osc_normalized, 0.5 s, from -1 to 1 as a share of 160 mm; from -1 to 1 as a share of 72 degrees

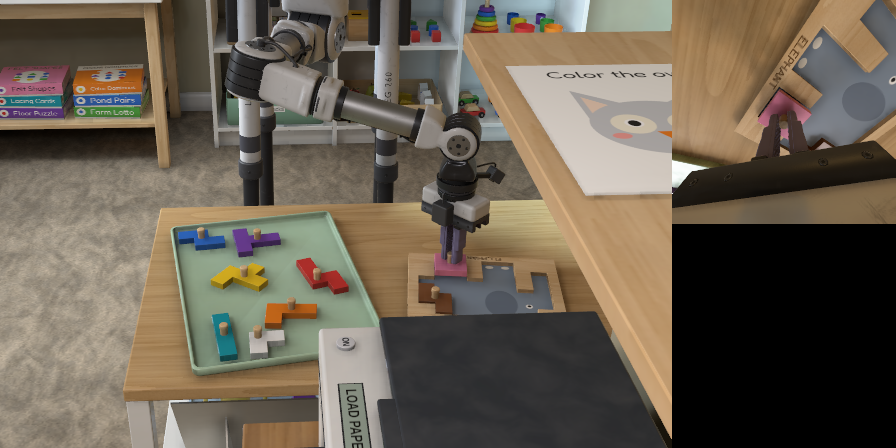R 681 262 48, 0 1 -100, 68 73 1, 12. Base. Camera 2071 99 903, -87 -2 -50, -3 100 1

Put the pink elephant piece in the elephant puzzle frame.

[-0.007, 0.003, -0.044, 0.000, 0.000, 0.000, 1.00, 0.000, 0.000, 0.000]
